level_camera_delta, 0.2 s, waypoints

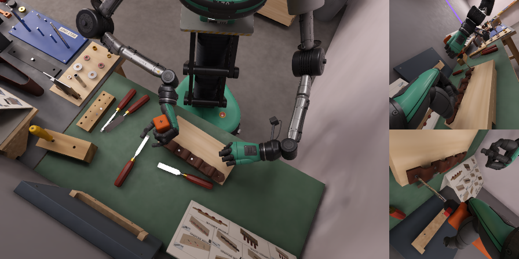R -110 736 205, -66 14 -74, 75 23 -63, 20, tips 14 4 124, 21 51 122, 5 28 85, -9 24 83, -19 28 89. L 133 804 190, -50 86 -1, 86 50 1, 0, tips 21 -44 81, 18 -48 125, 6 -44 74, -10 -40 66, -22 -39 60. Base. Camera 1732, 3 94 33, 100 -4 0

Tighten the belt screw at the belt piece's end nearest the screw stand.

R500502500501500500498t499500500i500498499m500500496r500498496l505497495 L500500500500500500500t500500500i499500500r500500500l500500500 B500500500
